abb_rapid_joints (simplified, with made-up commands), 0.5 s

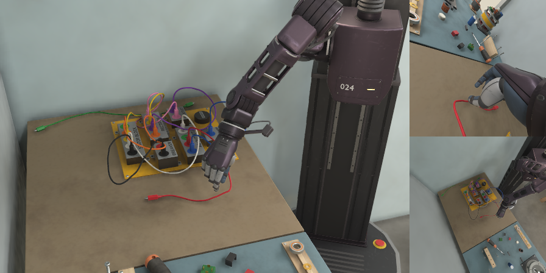R joints 128 -9 147 122 -37 -34 -134, 474 -306 66, 0 -12 -99, 97 -23 3, 12, tips 12 22 104, 13 57 105, 5 36 62, -8 34 55, -18 33 50. Torso joints 575. Base. Camera 1415 -100 829, -81 -21 -55, -24 97 -1
MoveAbsJ [128.4,-9.4,146.6,122.2,-37.5,-34.4,-133.8], v10, fine, tool0;
g_MoveTo 12.1;
Set_thumb [12.4,21.9,104.3];
Set_index [12.6,56.8,105.4];
Set_middle [5.2,36.3,62.3];
Set_ring [-8.2,34.3,54.8];
Set_little [-18.0,32.9,50.0];
Set_torso [574.9];
Set_base [0.0,0.0,0.0];

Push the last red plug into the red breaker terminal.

MoveAbsJ [135.6,-2.9,145.7,118.8,-42.3,-28.7,-151.2], v150, fine, tool0;
g_MoveTo 12.4;
Set_thumb [12.3,22.0,104.4];
Set_index [12.5,56.4,105.4];
Set_middle [5.1,36.6,62.0];
Set_ring [-8.2,34.3,54.4];
Set_little [-17.5,33.2,49.4];
